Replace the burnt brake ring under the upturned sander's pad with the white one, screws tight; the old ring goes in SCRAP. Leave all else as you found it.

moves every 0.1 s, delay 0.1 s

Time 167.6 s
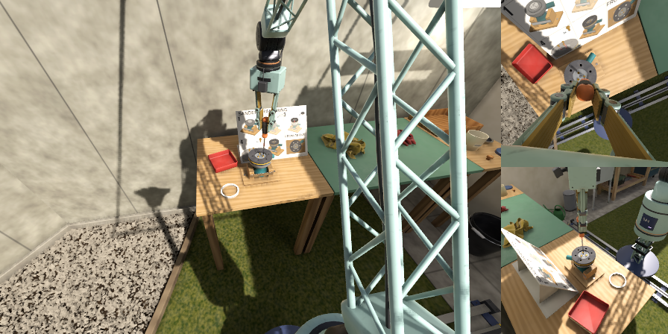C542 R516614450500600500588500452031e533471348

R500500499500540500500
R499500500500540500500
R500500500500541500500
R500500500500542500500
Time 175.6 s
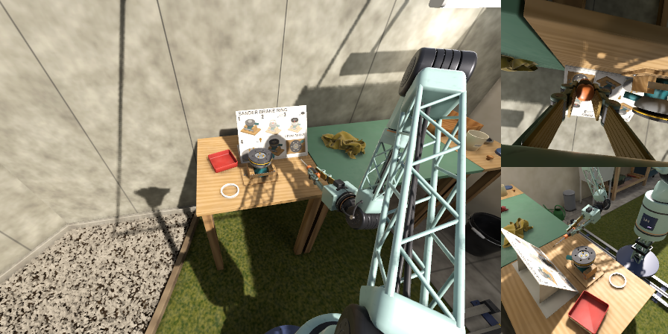C542 R582676434478524595403500478031e619542387

R500524501
R498518502
R499515501
R499512501
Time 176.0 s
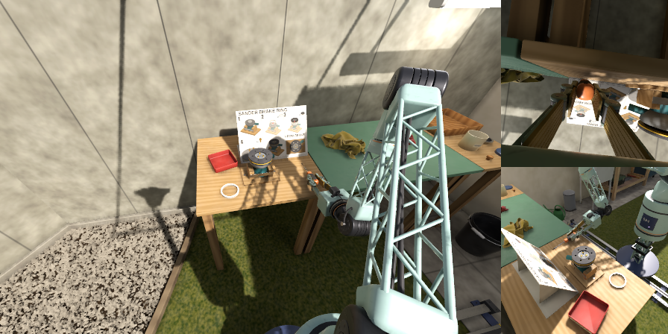C542 R583686434484524596401500483031e616555393

R499507501
hold
R500502501497500500523
hold
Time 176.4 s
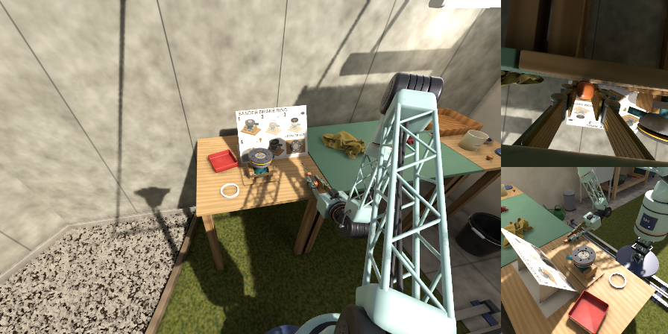C542 R583688434484524596401500483030e616559395

hold
hold
hold
hold
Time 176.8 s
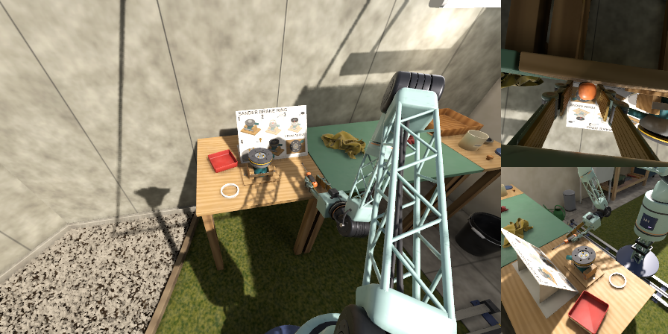C542 R583688434483525595401500483054e616558394

hold
hold
R500493500
R499485500
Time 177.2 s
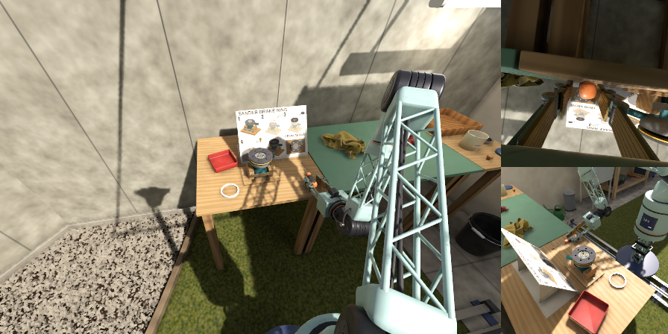C542 R583688434483526595401500483054e616557394

R497474501501497499500
R494466502502493499500
R489461503504484498500
R483461504506476497500
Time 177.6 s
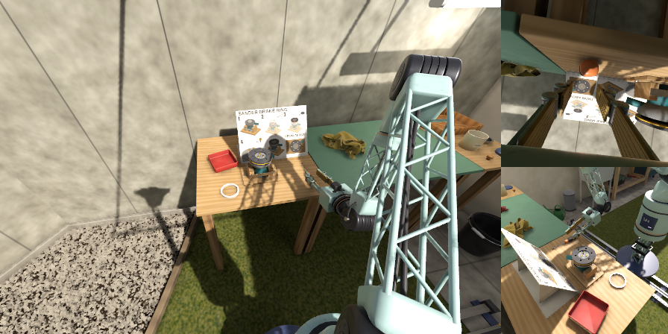C542 R581676435478524594403501477054e616547390

R480464504508470495500
R477465504510467494500
R477468504510466493500
R478470503510466492500
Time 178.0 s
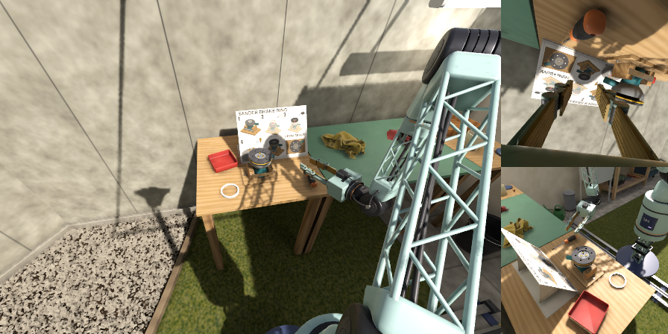C542 R571661437444517581420514442054e624531378

R478472503511467491500
R479475503511468491540
R479478504512469490540
R480479504513470489540
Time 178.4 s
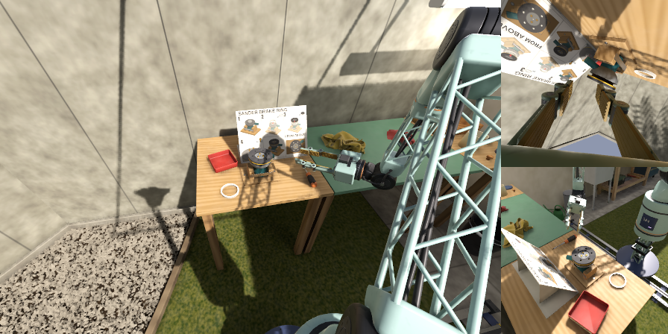C542 R562650438415516551456534417057e622522374

R479481505514471489540
R479482504514472490540
R478485504514472489540
R478486505515472489538
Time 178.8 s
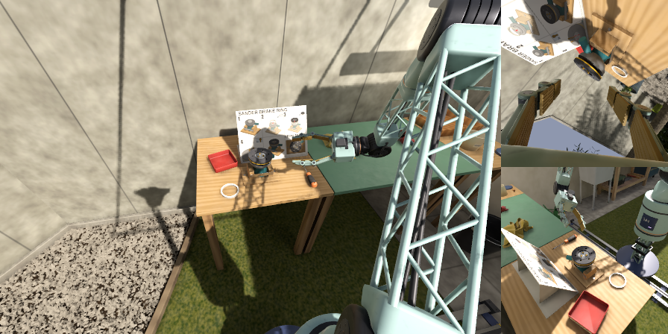C542 R553642440404525515501554416113e611517376

R478488505516473489500
R479490505517473490500
R479491504517474490500
R479494505517475489500
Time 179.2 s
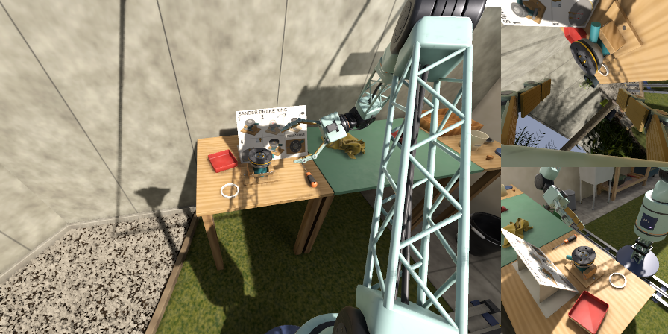C542 R545637442410541484542568440143e597514381

R480495504517475489500
R480496504517475489500
R480497504517475489500
R480498504518475489500
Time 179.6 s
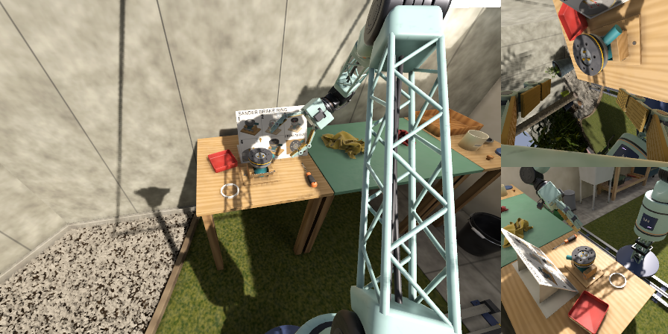C542 R537635444428560466568570479143e580510383

R481500505518475489500
R481501505519475488500
R481502504519476488500
R480502504519476488500
